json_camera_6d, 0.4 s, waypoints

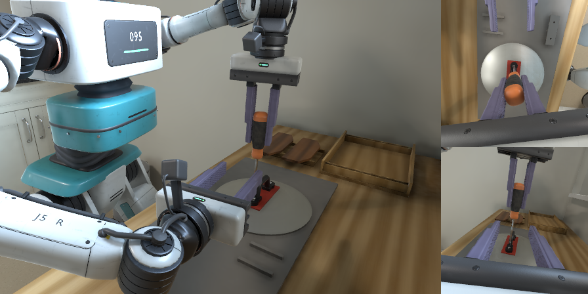R 34 50 541, 43 -30 85, 90 20 -38, 60. L 81 -20 621, -4 92 40, -95 -16 27, 29. Base. Camera 416, 3 -92 -39
{"right": {"position": [0.034, 0.050, 0.541], "rotation": [0.053, -0.935, -0.351, 0.903, 0.195, -0.383], "gripper": 0.060}, "left": {"position": [0.081, -0.020, 0.621], "rotation": [-0.314, 0.367, -0.876, -0.949, -0.159, 0.274], "gripper": 0.029}, "base": [0.000, 0.000, 0.000]}

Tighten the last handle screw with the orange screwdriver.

{"right": {"position": [0.034, 0.050, 0.542], "rotation": [0.054, -0.935, -0.351, 0.903, 0.196, -0.383], "gripper": 0.060}, "left": {"position": [0.081, -0.020, 0.621], "rotation": [0.562, 0.351, -0.749, -0.825, 0.178, -0.536], "gripper": 0.000}, "base": [0.000, 0.000, 0.000]}
